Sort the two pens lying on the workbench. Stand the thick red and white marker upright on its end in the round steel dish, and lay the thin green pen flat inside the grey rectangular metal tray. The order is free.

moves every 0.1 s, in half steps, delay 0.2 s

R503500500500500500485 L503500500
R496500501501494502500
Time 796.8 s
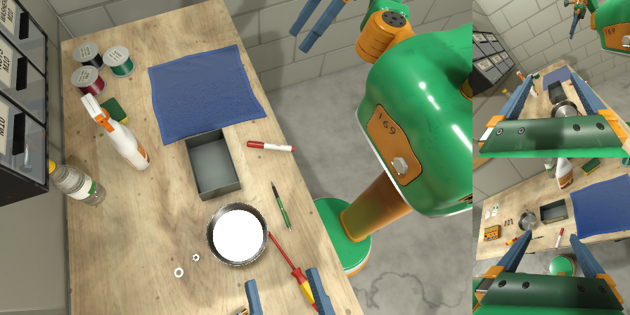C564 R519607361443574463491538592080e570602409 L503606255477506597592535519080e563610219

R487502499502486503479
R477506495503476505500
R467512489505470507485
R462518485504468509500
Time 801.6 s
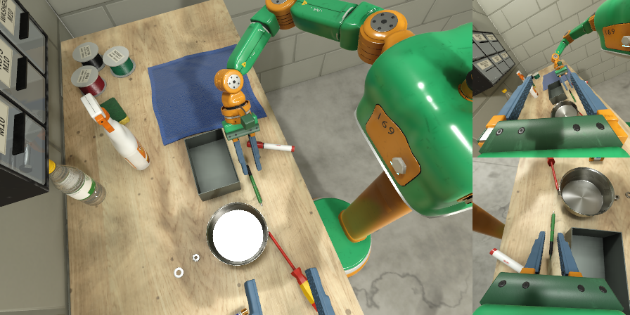C564 R493674321520578441405500469025e515610391 L503606255477507597592535519080e563610218

hold
hold
R503508498
R506516491
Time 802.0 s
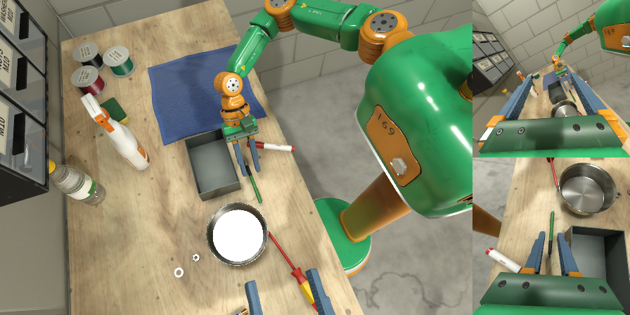C564 R493675321519579442405500469025e515610391 L503606255477506597592535519080e563610218

R505520487
R505524487501500502500
R506524488
R506522491
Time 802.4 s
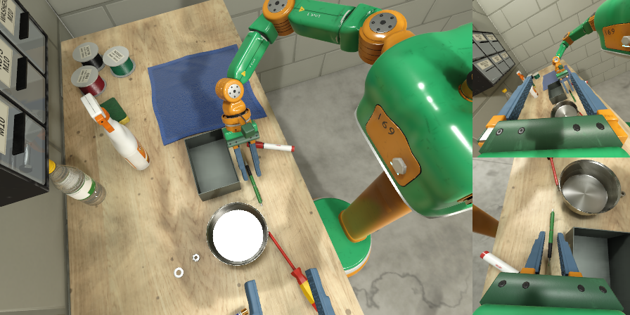C564 R494678319519579442405500469025e514611389 L503606255477506597592535519080e563610218

R505516494
R505510497
hold
hold
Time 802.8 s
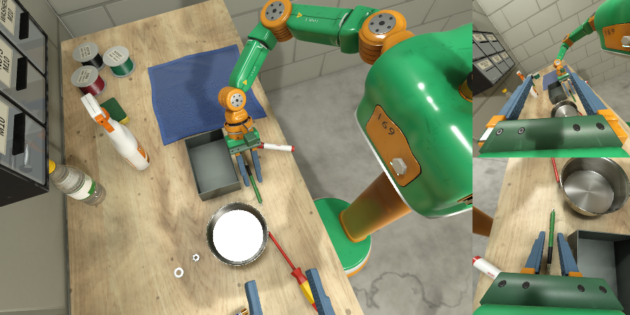C564 R494683317519579442405500469025e513614387 L503606255477506597592535519080e563610218

R501500502500500500475
hold
hold
hold
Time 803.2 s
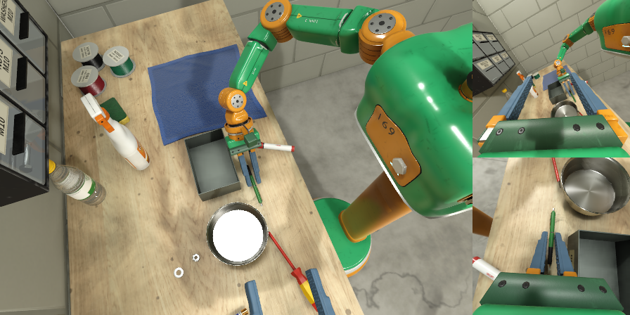C564 R494683316519579442405500469009e513614387 L503606255477506597592535519080e563610218

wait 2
R501482502
R501458502
R498430501500502500500
R489410505499504498500
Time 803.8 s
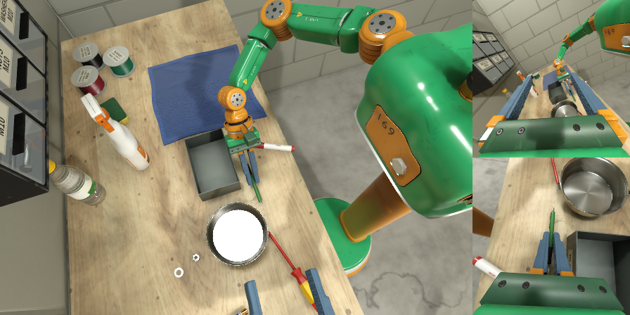C564 R494679317519580442405500469009e513612388 L503606255477506597592535519080e563610218

R466406514499508498500
R443418523499512498500e493468497
R421448534500514500500
R409484540500514500500
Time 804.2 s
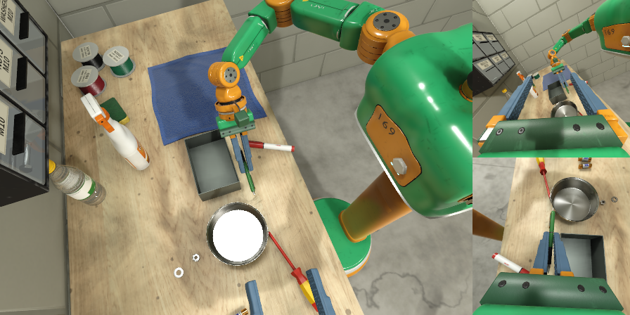C564 R489662319516580442404500473009e514606391 L503606255477506597592535519080e563610218

R415516539501514502500
R432536531501516502500
R460540519501514502500
R484532509502510503500
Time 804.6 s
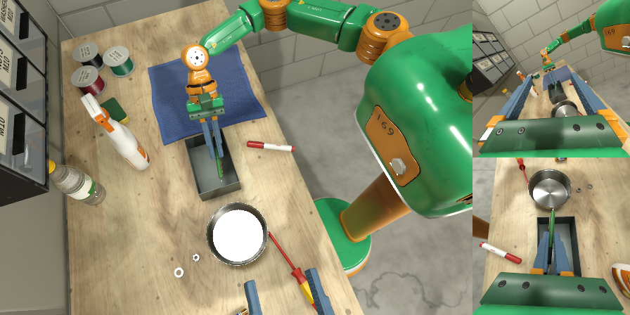C564 R469661327511579439401501484009e509606384 L503606255477507597592535519080e563610218

R496518505
hold
hold
hold
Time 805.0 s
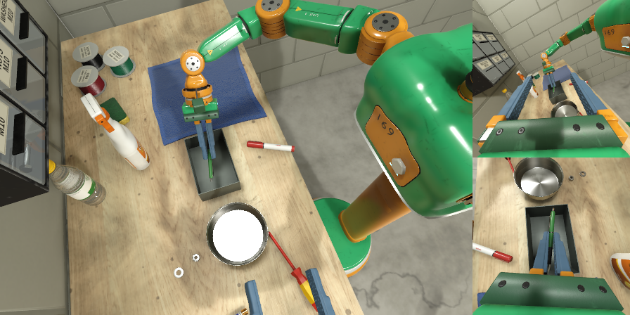C564 R467665328507579440401500489009e509608384 L503606255477506597592535519080e563610218

R503516498
R503530498
R503540500503500500500
R506548501
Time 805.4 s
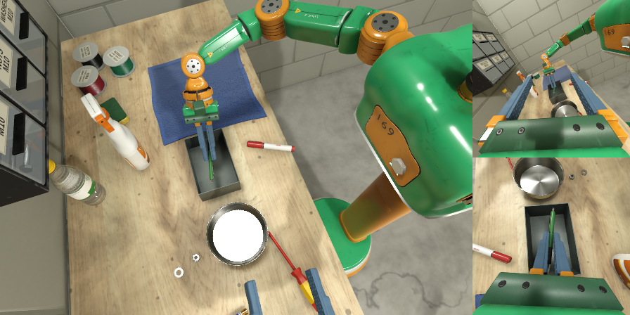C564 R466669328507579440401500489009e509610383 L503606255477506597592535519080e563610218

R504550499
R503546500
R502534503
R502520503
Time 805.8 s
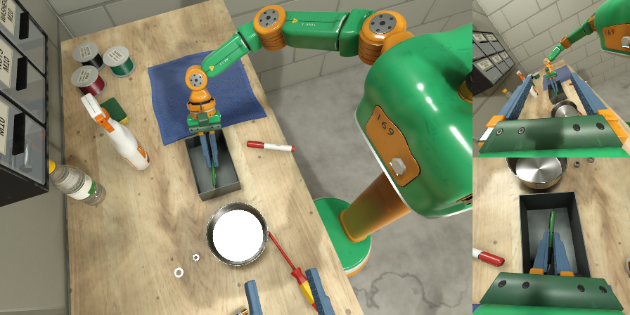C564 R467679327507580440401500489009e508615379 L503606255477507597592535519080e563610218

R503508500
hold
hold
hold
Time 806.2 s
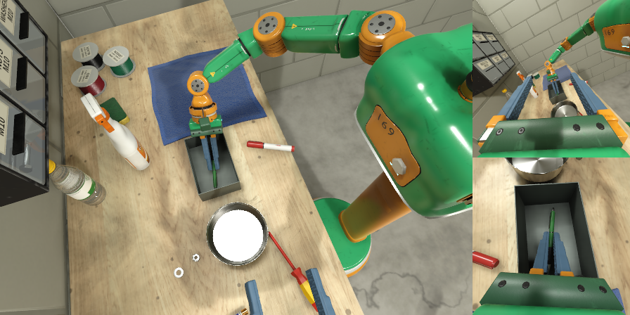C564 R466682328507580440401500489009e508616379 L503606255477506597592535519080e563610218

R503502500500500500521
hold
hold
hold
hold
